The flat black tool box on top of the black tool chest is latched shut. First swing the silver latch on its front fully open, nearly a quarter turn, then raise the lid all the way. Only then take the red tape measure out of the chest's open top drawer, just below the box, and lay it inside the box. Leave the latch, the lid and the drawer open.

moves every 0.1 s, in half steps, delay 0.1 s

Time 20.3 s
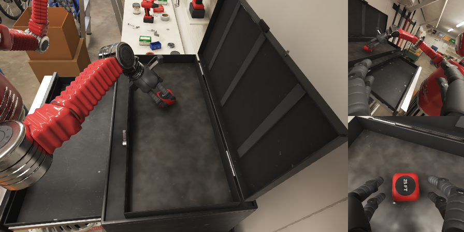C550 R497633386554579530548500412085t518450647i518550647m482552647r482449647e431591294 L385593459544510411419461456126t518574647i518426647m482426647r482574647e329661496

R447406479
R443408477
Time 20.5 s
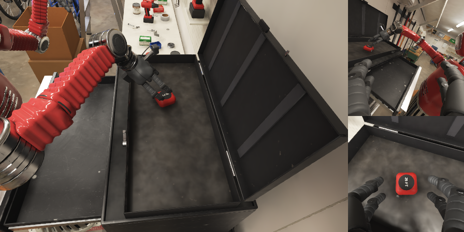C550 R493624385554578530548500412085t518450647i518550647m482551647r482449647e429586292 L385593459544510411419461456126t518574647i518426647m482426647r482574647e329661496

R447416477
R451422480
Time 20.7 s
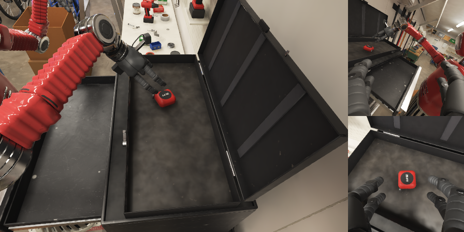C550 R487615382554578530548500412085t518450647i518550647m482551647r482449647e427581289 L385593459544510411419461456126t518574647i518426647m482426647r482574647e329661496

R461442484
R473460489
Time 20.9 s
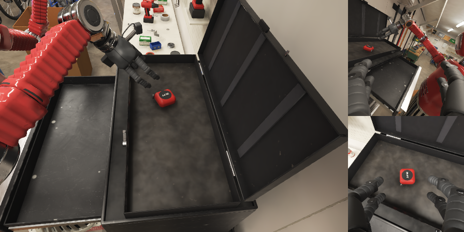C550 R482607380554578530548500412085t518450647i518550647m482551647r482449647e425577286 L385593459544510411419461456126t518574647i518426647m482426647r482574647e329661496

R486478495
hold
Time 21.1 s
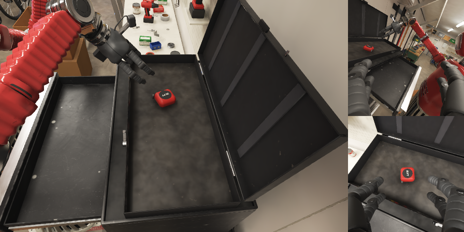C550 R479602379554579530548500412085t518450647i518550647m482551647r482449647e424575285 L385593459544510411419461456126t518574647i518426647m482426647r482574647e329661496

hold
hold
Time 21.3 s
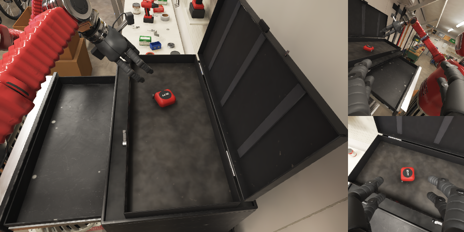C550 R478601379554579530548500412085t518450647i518550647m482551647r482449647e424575285 L385593459544510411419461456126t518574647i518426647m482426647r482574647e329661496

hold
hold
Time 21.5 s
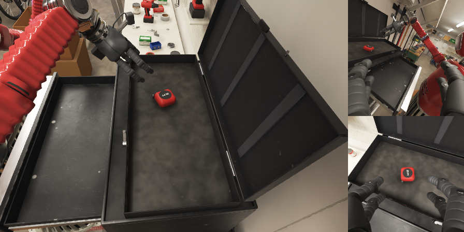C550 R478601379554579530548500412085t518450647i518550647m482551647r482449647e424575285 L385593459544510411419461456126t518574647i518426647m482426647r482574647e329661496

hold
hold
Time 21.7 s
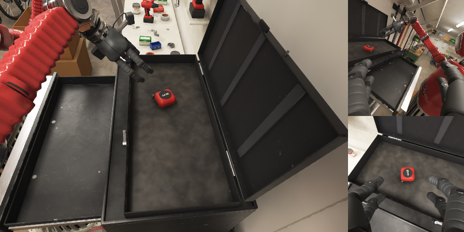C550 R478601379554579530548500412085t518450647i518550647m482551647r482449647e424575285 L385593459544510411419461456126t518574647i518426647m482426647r482574647e329661496

hold
hold
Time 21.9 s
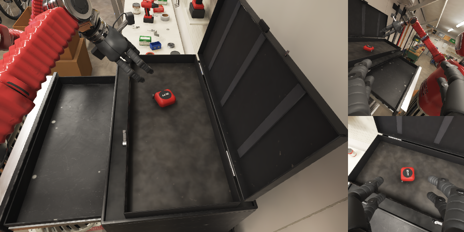C550 R478601379554579530548500412085t518450647i518550647m482551647r482449647e424575285 L385593459544510411419461456126t518574647i518426647m482426647r482574647e329661496

hold
hold
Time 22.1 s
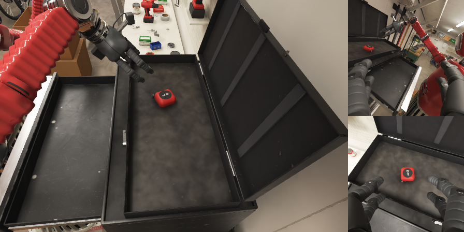C550 R478601379554579530548500412085t518450647i518550647m482551647r482449647e424575285 L385593459544510411419461456126t518574647i518426647m482426647r482574647e329661496

done
